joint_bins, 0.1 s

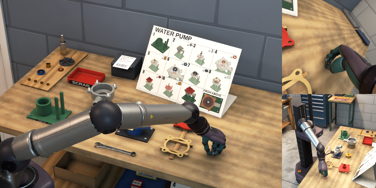R joints 55 61 41 60 -59 38 36, 651 -408 15, 0 0 -100, 77 -64 0, 7, tips 15 36 124, 24 58 125, 6 57 125, -10 43 58, -22 41 53. Torso joints 599. Base. Camera -594 -1039 1187, 65 51 -56, 63 -78 2

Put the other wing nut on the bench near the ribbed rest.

128 128 128 128 128 128 128 9 129 126 129 128 129 128 128 129 128 128 128 128 128 128 128 128 128 128 128
